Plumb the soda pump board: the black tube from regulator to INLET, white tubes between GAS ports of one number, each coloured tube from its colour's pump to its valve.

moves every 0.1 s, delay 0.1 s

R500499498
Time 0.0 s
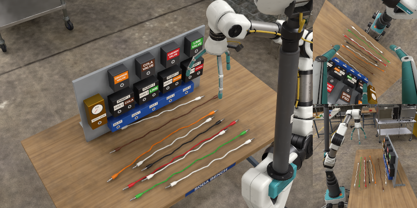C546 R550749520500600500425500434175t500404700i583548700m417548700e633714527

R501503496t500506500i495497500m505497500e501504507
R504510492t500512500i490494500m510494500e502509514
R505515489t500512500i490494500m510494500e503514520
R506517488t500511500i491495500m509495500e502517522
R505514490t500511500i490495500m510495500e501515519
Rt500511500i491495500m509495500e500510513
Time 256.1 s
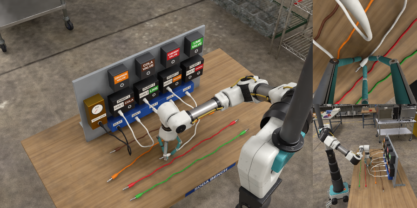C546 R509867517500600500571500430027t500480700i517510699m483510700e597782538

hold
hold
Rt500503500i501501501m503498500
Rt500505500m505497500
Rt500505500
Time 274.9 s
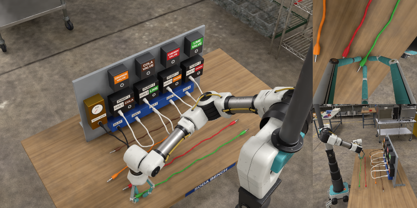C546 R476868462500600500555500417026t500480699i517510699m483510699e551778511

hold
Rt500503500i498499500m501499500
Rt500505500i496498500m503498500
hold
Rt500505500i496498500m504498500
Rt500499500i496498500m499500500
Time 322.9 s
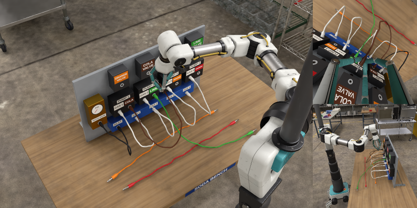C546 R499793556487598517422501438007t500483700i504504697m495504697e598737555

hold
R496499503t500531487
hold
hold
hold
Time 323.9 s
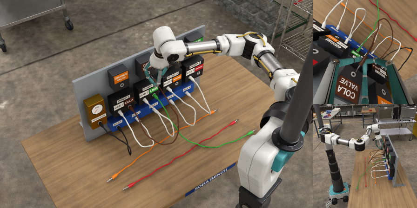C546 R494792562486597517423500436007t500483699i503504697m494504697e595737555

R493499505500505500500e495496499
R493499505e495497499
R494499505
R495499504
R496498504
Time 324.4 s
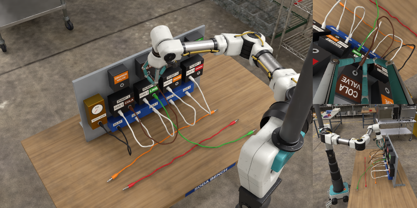C546 R492793564487597518420500440007t500483699i503504696m494504697e593736554

R497497503501501501500
R499494501
R500492499502500501500
R501490498502500502500
R500489498503500502500
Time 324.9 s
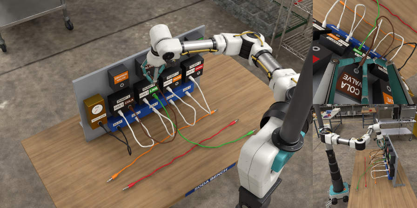C546 R491792565486597519420500440007t500483699i503504696m494504697e592736554

R499488499
R499488500503500502500t500533486i496479494m508480492
hold
hold
R500497498
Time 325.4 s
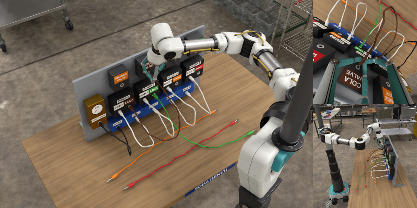C546 R491788566484596522420500440007t500483699i503504697m494504697e593735555

hold
hold
R500499498t500543479i490476490m514477489
R499501499t500552471i477469481m527470480
R498501501t500548475i475467480m528469479
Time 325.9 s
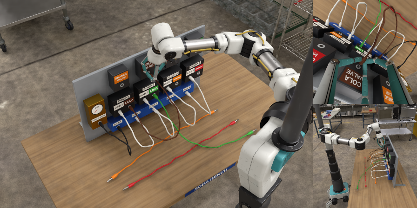C546 R491788566484596522420500440007t500484699i503505697m494504697e593735555

R497500503i476465479m528468478
R496499505t500548475i477465480
R494498507
R494498508i478465480m526469479
R494498509
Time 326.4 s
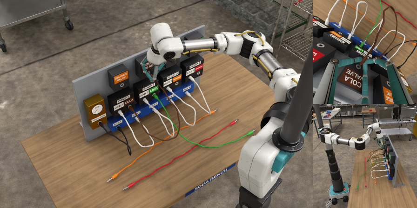C546 R490788567484596522420500440006t500484698i503504696m495504697e592735554

Ri478466481m525468480
R496498506
hold
hold
R499499503t500539483i478480486m521482486
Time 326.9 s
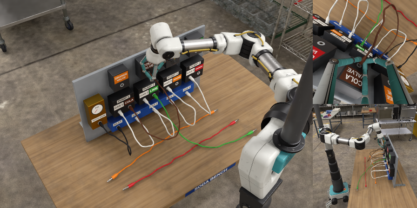C546 R489788568483596523420501440005t500483698i504503697m497503697e591735554

R501499501t500514495i494491496m506491496
R502499499503501502500t500499500i500499500m499500500
R503500497507501505500t500498500i501499500
R505501494513501510500t500498500i501499500m499500500
R508502491517501513500
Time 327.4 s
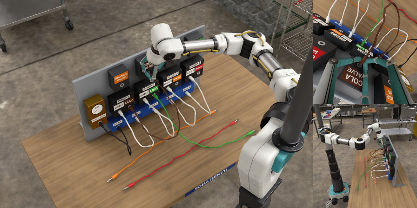C546 R489788568481595526420501440010t500481698i506506697m495505698e593736555

R510503489522501517500
R511504487525501520500i500498499m500498499
R511505487527501521500t500502500e530526500
R511505487528502522500t500503500i500496499m502497498e526528498
R510505488528502522500t500504500i500496499m502496498
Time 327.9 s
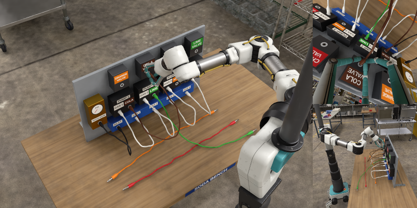C546 R491789567464577552419501442013t500480698i506506697m493506698e604743556

R510506488527501521500t500504500m503495498
R509506489526501519500i500496499m503494498
R508506490524501518500i499497499m504495498
R507506492521501515500i499497499m505495498
R505505493517501512500i498497499m505496499
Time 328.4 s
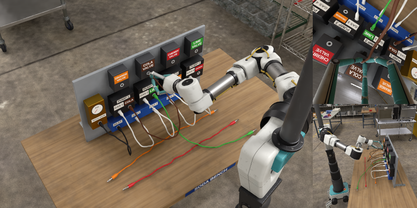C546 R493789565449542575417500444008t500485698i507504697m492504697e610755553

R503503495512501508500
hold
Rm505498498
Ri498498499
Rm505499498
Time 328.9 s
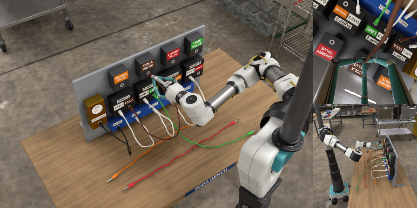C546 R494789564446524581417500444007t500486698i507504697m494502698e610761551

Ri497498499
Rt500499501i501500502m499502501
Rt500501501i500500502m497502501
Rt500502501i499499502m497502502
R499499500t500503500i497498500
R499499501t500504500i496498500
Rt500504500i495497500
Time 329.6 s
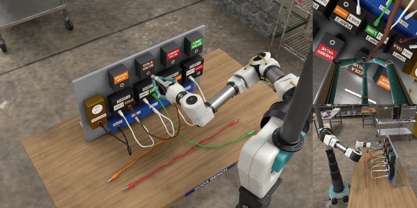C546 R494789564446524581417500445008t500487699i507504700m491505700e609761551

R499498501t500504501i500501500
Rt500502499i496498498m504498498
Rt500508496i487492494m513493495
Rt500514494i479487491m520488492
Rt500516494i477486489m522488490
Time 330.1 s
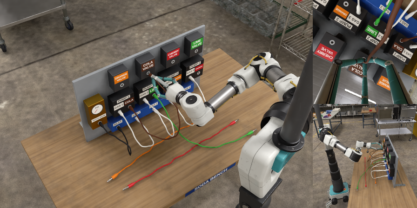C546 R494789564446524581417500445004t500491699i506503699m492504699e609761551

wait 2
R499499502t500522491i470483485m528484486
R498498503t500524490i468482483m530483484
R496498507e502494503
R494498510
R492499514
R490499517
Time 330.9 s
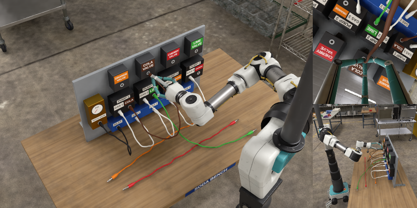C546 R494789564446524581417500444002t500491699i506503699m494504698e609760551

R488499519
R488499519
R491499515
R492499514
R495499511
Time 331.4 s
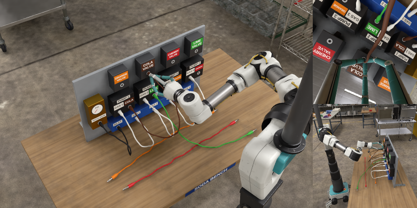C546 R492789567446524580417500444002t500491698i506503699m494504698e609760551

R498499507
R499499504
R501499502
hold
hold
